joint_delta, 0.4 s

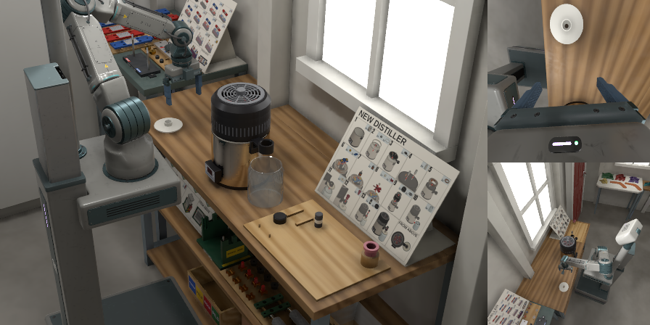R joints 75 -49 98 124 56 62 -110, 344 273 177, 1 -1 -100, 98 21 1, 110. Torso joints 525. Base. Camera -460 -1819 1363, 37 75 -55, 90 -44 0

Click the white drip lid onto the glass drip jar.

R505396614415605486631500 B500500500
